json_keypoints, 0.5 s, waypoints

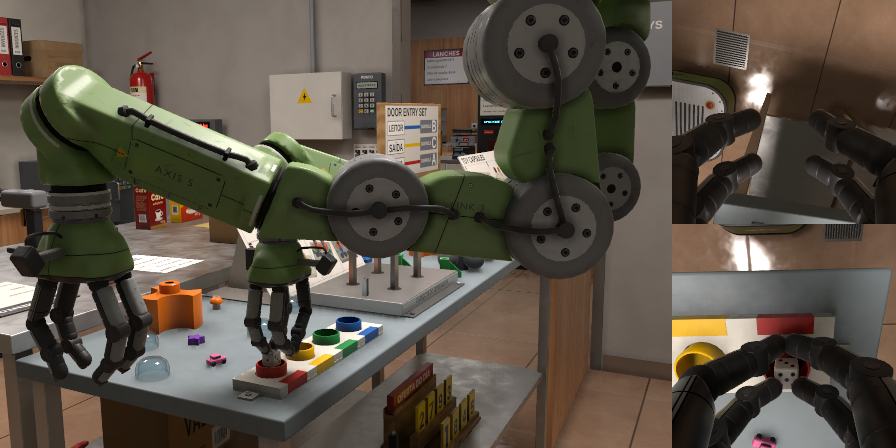R 450 91 923, 0 0 -100, 0 100 0, 0, tips 18 -5 146, 18 8 146, -18 13 147, -18 -9 147. L 469 413 996, 0 0 -100, 99 17 0, 32, tips 19 24 147, 18 -24 147, -18 -24 147, -18 25 147. Base. Camera -87 897 1241, 48 -87 -15, -88 -48 -2
{"right": {"points": [449.8, 91.0, 1043.3, 449.8, 80.9, 923.3, 449.8, 100.9, 923.3], "thumb": [18.3, -5.0, 146.1], "index": [18.4, 8.0, 146.0], "middle": [-18.4, 13.1, 147.3], "ring": [-18.4, -9.3, 147.4]}, "left": {"points": [469.2, 412.8, 1115.8, 494.7, 417.1, 995.7, 443.3, 408.5, 995.8], "thumb": [18.9, 24.1, 147.1], "index": [18.4, -24.1, 146.8], "middle": [-18.4, -24.2, 146.8], "ring": [-18.4, 24.5, 146.7]}, "base": [0.0, 0.0, 0.000]}

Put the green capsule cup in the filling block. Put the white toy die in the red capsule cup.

{"right": {"points": [450.4, 90.6, 1024.0, 450.5, 80.7, 904.0, 450.5, 100.7, 904.0], "thumb": [18.3, -7.5, 145.6], "index": [18.4, 9.0, 145.5], "middle": [-18.4, 8.6, 145.8], "ring": [-18.4, -6.8, 145.9]}, "left": {"points": [469.6, 413.0, 1115.4, 495.3, 417.4, 995.4, 443.3, 408.6, 995.5], "thumb": [18.9, 24.0, 146.9], "index": [18.4, -24.1, 146.9], "middle": [-18.4, -24.2, 146.9], "ring": [-18.4, 24.9, 146.7]}, "base": [0.1, -0.2, 0.000]}
